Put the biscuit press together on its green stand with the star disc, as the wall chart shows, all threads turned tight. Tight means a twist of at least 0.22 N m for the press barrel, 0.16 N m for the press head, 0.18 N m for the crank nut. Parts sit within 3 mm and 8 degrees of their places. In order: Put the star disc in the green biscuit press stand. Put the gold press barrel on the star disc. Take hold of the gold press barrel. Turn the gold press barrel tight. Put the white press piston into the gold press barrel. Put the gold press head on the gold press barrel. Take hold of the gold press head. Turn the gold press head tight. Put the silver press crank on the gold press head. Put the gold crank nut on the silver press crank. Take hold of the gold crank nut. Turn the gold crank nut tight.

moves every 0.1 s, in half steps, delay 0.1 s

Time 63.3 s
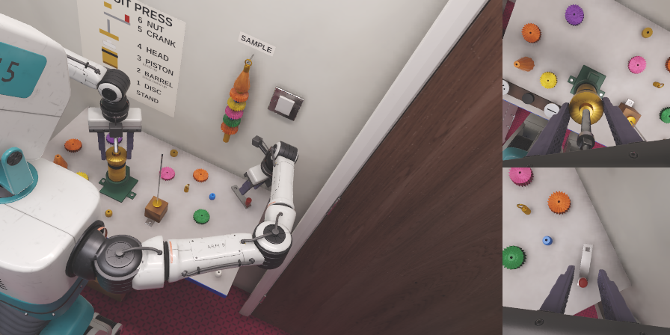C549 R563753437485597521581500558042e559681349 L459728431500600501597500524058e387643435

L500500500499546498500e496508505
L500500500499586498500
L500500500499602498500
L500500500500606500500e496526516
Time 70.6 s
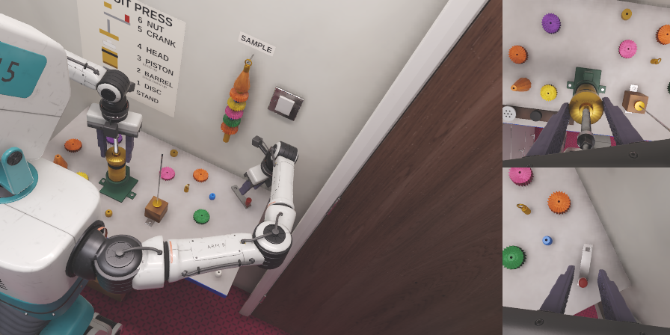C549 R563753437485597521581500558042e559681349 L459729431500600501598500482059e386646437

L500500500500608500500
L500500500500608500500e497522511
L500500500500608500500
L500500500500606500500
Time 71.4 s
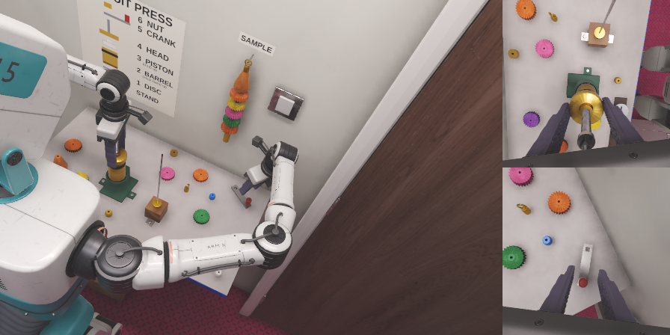C549 R563753437485597521581500558042e559681349 L459729431500600500476500403059e385657442

L500500500500606500500e500514504
L500500500500608500500
L500500500500608500500
L500500500500608500500e500516504
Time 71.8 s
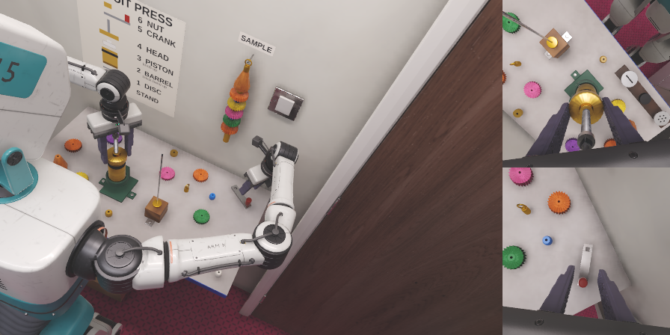C549 R563753437485597521581500558042e559681349 L459729431500600500413500450059e385661443

L500500500498608501500
L500500500498606501500
L500500500500606500500e499512503
L499500498500608500500
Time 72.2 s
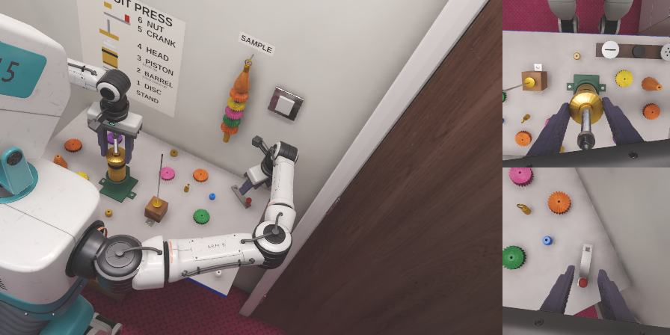C549 R563753437485597521581500558042e559681349 L459729431500600500402500518059e386665445

L499500498500608500500
L500500500500606500500e501510502
L500500500500606500500
L500500500500600500510
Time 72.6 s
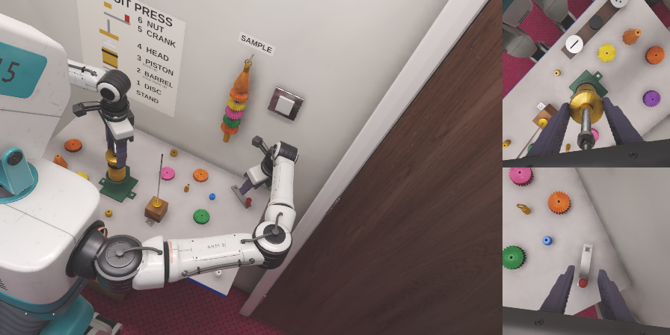C549 R563753437485597521581500558042e559681349 L459729431500600500454500589059e386668445

L498500501500564500509
L498500501500524500500
hold
L500500500
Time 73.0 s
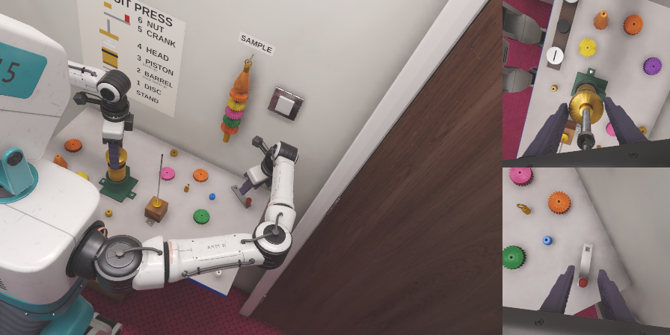C549 R563753437485597521581500558042e559682349 L459729431500600500492500600068e386670445

hold
hold
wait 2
L500500500500456500500e499488498
L500500500500410500500
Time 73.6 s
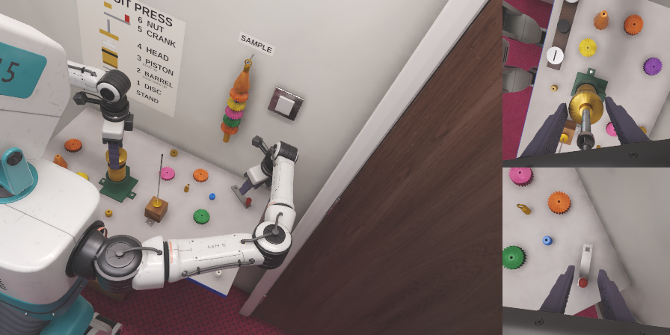C549 R563753437485597521581500558042e559682349 L459729431500600500491500600068e386670445

L500500500500394500500
L500500500500394500500e496484498
L500500500500394500500
L500500500500394500500
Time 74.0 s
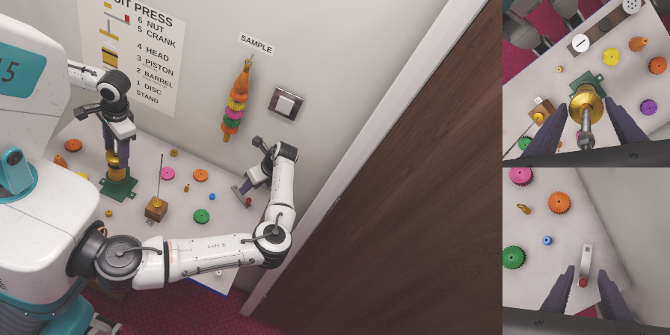C549 R563753437485597521581500558042e559681349 L459729431500600500427500568068e386667445

L500500500500394500500
L500498500500392500500e498484497
L499500498500392500500
L500500500500394500500e501480495
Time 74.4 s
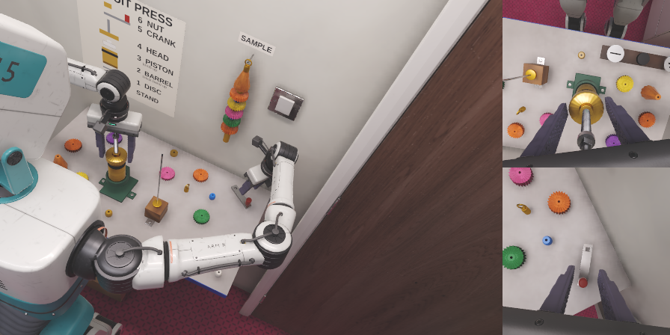C549 R563753437485597521581500558042e559681349 L459729431500600500400500494068e385664444

L500500500500394500500
L500500500500394500500
L500500500500394500500e499480494
L500500500498394501500
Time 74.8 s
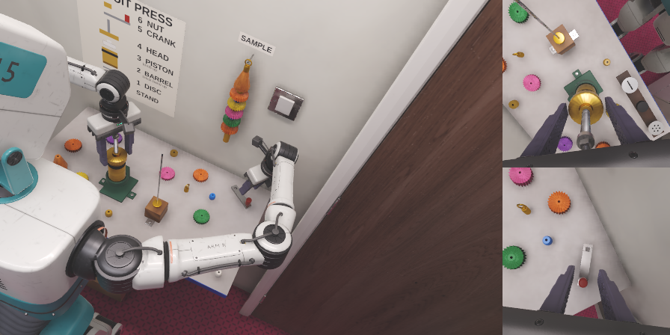C549 R563753437485597521581500558042e559681349 L459729431501600500435501424068e385661443

L500498500498394501500e500478493
L500500500500394500500
L500500500500394500500
L499500498500394500500e501478490
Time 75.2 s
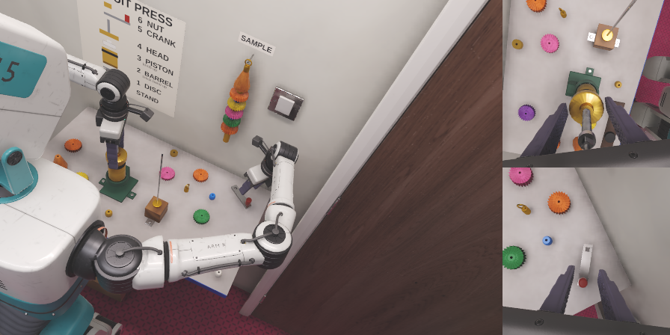C549 R563753437485597521581500558042e559681349 L459729431500600500509500400068e385656442

L500500500500392500500
L500500500500394500500e504474488
L500500500500394500500
L500500500500394500500
